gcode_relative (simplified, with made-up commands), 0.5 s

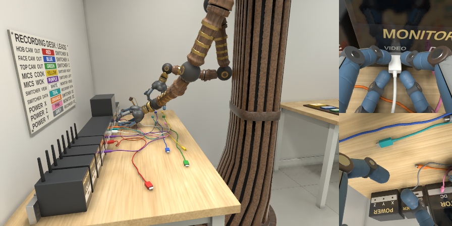R 516 -356 126, 42 0 -91, 69 65 32, 32, tips 0 -26 162, 146 0 157, 0 26 162, -146 0 158. L 721 -120 45, 91 15 -39, 40 -60 69, 31, tips 0 24 178, 24 1 178, 0 -26 179, -25 -2 179. Base. Camera 303 1178 436, 6 -97 -25, -100 -5 -3

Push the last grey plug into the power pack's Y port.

T1 G91 G1 X0.0 Y0.0 Z0.0 A0.0 B0.0 C0.0 S32.5
T2 G91 G1 X-20.4 Y-4.1 Z13.2 A0.0 B0.0 C0.0 S34.0
T2 M100 (thumb) 0.0 -1.4 0.2
T2 M100 (index) -2.8 -0.1 -0.1
T2 M100 (ring) 0.7 1.0 -0.1
